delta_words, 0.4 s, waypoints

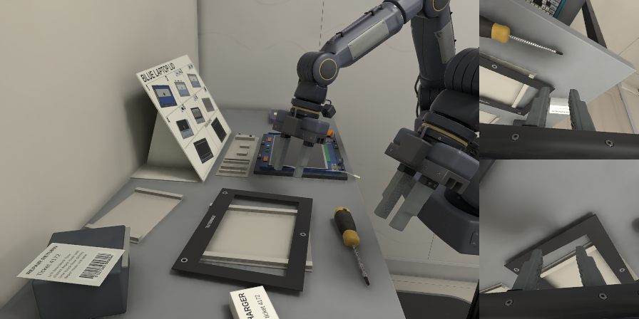R 112 320 743, -24 95 -18, 72 5 -70, 43. L 224 272 462, -45 88 -13, 29 0 -96, 25. Base. Camera 396, 0 37 93, 100 -1 0

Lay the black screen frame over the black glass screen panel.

R right 12 down 16 near 148 tipnear 3 ccw 29 tipright 1 L right 0
